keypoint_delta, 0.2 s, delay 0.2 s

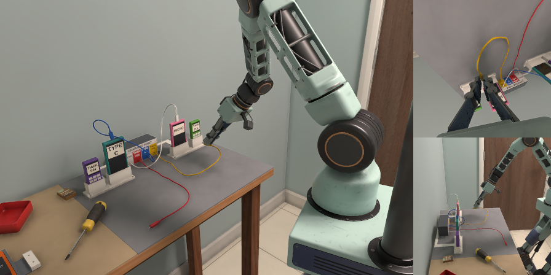R -10 487 1066, -56 79 25, -63 -21 -75, 8. Camera 574, -2 41 91, 100 4 0

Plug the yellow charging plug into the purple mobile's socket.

R443454439495497498497487530
